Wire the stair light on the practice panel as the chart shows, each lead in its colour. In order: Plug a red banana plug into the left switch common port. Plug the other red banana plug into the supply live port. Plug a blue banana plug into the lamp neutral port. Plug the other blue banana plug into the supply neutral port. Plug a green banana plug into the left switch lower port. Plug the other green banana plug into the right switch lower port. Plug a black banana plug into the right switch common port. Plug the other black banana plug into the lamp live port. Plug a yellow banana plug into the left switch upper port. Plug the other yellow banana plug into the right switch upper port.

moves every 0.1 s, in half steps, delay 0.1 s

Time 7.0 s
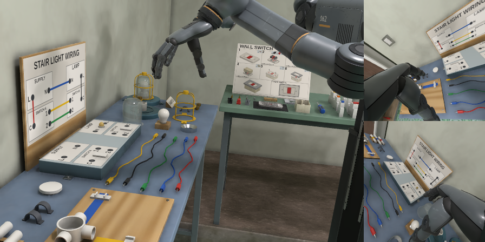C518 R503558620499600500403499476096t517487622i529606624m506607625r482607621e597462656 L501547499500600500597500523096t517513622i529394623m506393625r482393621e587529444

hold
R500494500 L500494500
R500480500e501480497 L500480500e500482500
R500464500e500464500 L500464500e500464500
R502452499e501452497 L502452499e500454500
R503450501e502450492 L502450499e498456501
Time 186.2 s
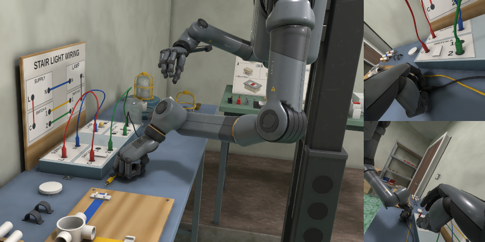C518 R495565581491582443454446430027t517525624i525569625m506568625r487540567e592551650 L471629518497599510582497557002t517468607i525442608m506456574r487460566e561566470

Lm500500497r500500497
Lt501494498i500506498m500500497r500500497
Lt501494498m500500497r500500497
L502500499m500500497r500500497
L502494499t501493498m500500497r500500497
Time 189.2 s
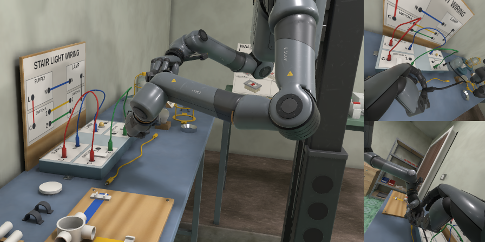C518 R489568550491582443454446430027t517525624i525569625m506568625r487540567e578560641 L483594535547542578585454474000t517465608i525444609m506455564r487458557e562554449

L501498502502500499500
hold
hold
hold
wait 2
L500502500
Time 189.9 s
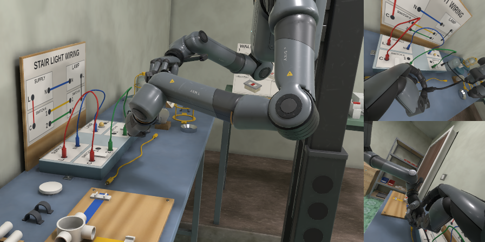C518 R489568549491582443454446430027t517525624i525569625m506568625r487540567e577561640 L483593535547540578584454472000t517465608i525444609m506455564r487458557e561555449

hold
hold
hold
R498514492501502502500
R496532484500504504500e512510480
R493550474499504507500e516514471
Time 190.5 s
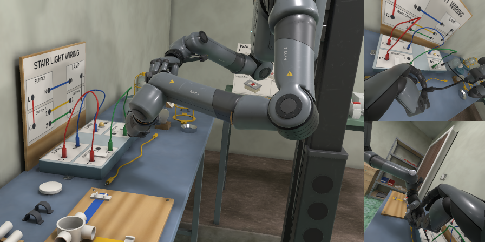C518 R489570548490582443454446430027t517525624i525569625m506568625r487540567e577561639 L483594535547540578584454473000t517465608i525444609m506455564r487458557e561555449

R490560469498506510500 L502500499
R485556472
R482544480499502503500
R484530488
R489518492
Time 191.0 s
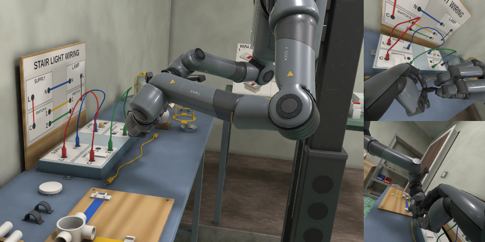C518 R486583541484580443454443432027t517525624i525569625m506568625r487540567e578564633 L483594535547540578584454472000t517465608i525444609m506455564r487458557e562554449

R494508497
hold
hold
hold
R501504497t500503500i500496500m500497500
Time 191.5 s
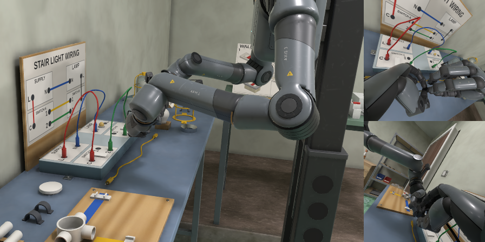C518 R484586540484580443454442432027t517525624i525569625m506568625r487540567e576564632 L483594535547540578584454473000t517465608i525444609m506455564r487458557e562554449

R501508497t500505500i499494500m500494500
R501506497t500505500i499494500 Li499508495m500500499r500499499
Rt500505500i499494500m500494500
Rt500505500i499494500m500494500
Rt500504500i499494500m500494500
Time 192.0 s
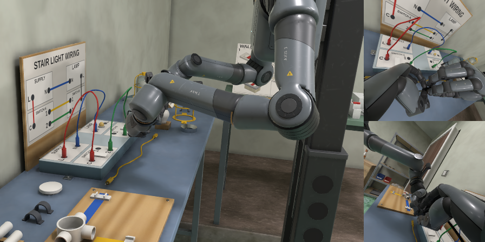C518 R484587540484580443454442432015t517530624i525562625m506562625r487540567e576564631 L483594535547540578584454473000t517465608i525444609m506455564r486457556e562554449

Rt500505500i499493500m500497500
Rt500505500i499493499m500500499
Rt500505500i500498499
Rt501506498i500495498m500495498r500500499
Rt501511496i499492497m500491497r500500497
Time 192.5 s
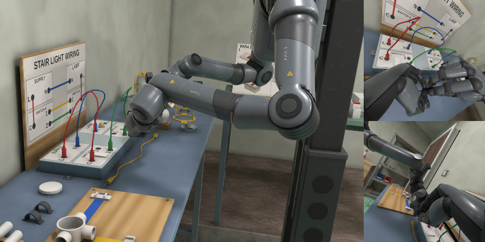C518 R484587540484580443454442432005t517536624i524555625m506558625r487540567e576564631 L483594535547541578584454473000t517465608i525444609m506455563r486457556e562554449

Rt501512495i499491497
Ri499491497r500500497
Rt502512496r500500497
Rr500500497 Lt502494497i500506496
Rr500500497 Lt501498499i500502499
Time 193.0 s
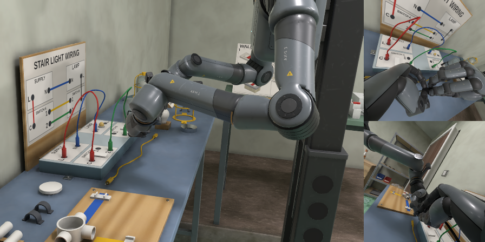C518 R484587540484580443454442432002t517537623i524554625m506556624r487540563e576564631 L483594535548541578584454472000t517465608i525444609m506455563r486457556e562554449

Lt500501500i500499500
Rt502513496r500500497 Lt500502500i500499500
Lt500502500i500498500
R500500500 Lt500503500i500497500
Rt502514495r500501499 Lt500505500i501493500m500500502r500501502
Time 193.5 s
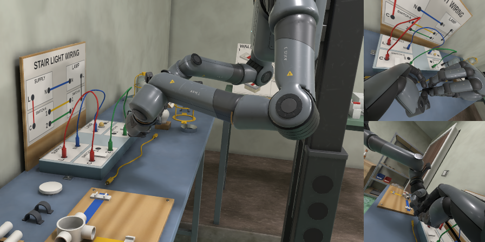C518 R484587540484580443454442432002t517536623i524554625m506556624r487540559e576564631 L483594535547540578584454473001t517467608i525443609m506455563r486457556e562554449

Rm500493497r500501499 Lt500505500i501493500m500500506r500501505
Rt502515495i499491497r500501499 Lr500501505
Rr500501499 Lm500500506r500501505
Lm500500505r500501505
L499500498m500501505r500501504
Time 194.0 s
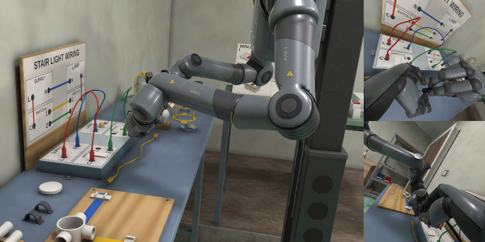C518 R484587540484580443454442432001t517537623i524554625m506555624r487542557e576564631 L483594535547540578584454473011t517472608i526435609m506456570r487458562e562554449

Rt502516494i499491496r500501500 L497502495r500501503
L495508487
R499500503 L495508478
R498498510502500499500i499490496m500492497 L504496478
R499498523506502499500t502517494 L515484481
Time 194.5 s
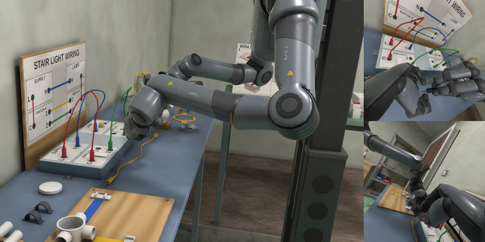C518 R484587540484580443454442432001t517537623i524554625m506556624r486543557e576564631 L482595532547541578584454473010t517473608i526435609m506457575r487460566e561554449

R499494548510504497500m500492496 L520478487
R498492573515504494500 L520478494
R496490590519504492500e511478542 L512486498
R495490600521506493500
R495490600523506492500
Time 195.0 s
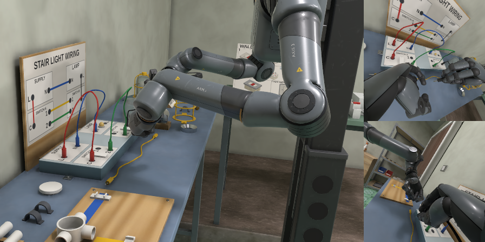C518 R483586555485587453450452428001t517537623i524554625m506555625r486543557e578561639 L487590529547541578585454473010t517473608i526435609m506457575r487460566e566551446

R495490600522506490500
R495490600522506490500
R493492597521504493500
R480494590521504493500e488474533
R464498576519504492500
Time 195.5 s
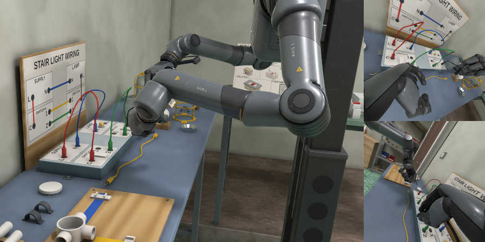C518 R482583584490595472443471423001t517537623i524554625m506555625r486543557e580551652 L486590529547540578584454473010t517473608i526435609m506457575r487460566e566551446

R440506557515504494500
R417512540513504495500
R405516530512502496500
R401518528512502496500
R401516528512504498500
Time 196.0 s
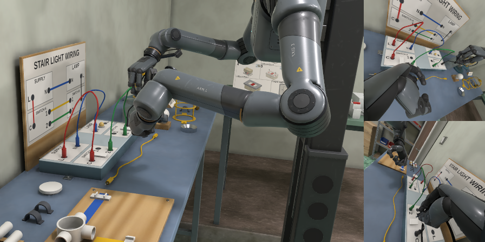C518 R465585599495599486439485422001t517537623i524554625m506555625r486543557e564549655 L486590529547541578584454473010t517473608i526435609m506457575r487460566e566551446

R403516527511504499500t502518494i499489496m500491496
R409520524510502497500
R420526520508502498500
R444538514507502501500
R470550507
